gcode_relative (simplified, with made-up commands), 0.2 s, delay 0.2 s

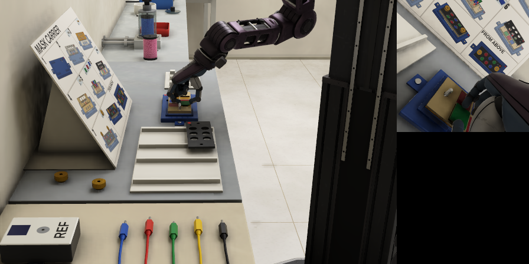R 269 -342 28, 0 1 -100, 70 -72 0, 11, tips 14 22 91, 14 55 92, 5 37 56, -8 35 50, -18 34 45. Base. Camera 1250 627 522, -67 -63 -38, -69 73 1

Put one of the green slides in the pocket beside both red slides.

G91 G1 X-0.2 Y-0.1 Z-0.9 A0.0 B0.0 C0.0 S8.6
M100 (thumb) 0.1 -1.9 1.5
M100 (index) -1.1 3.4 1.6
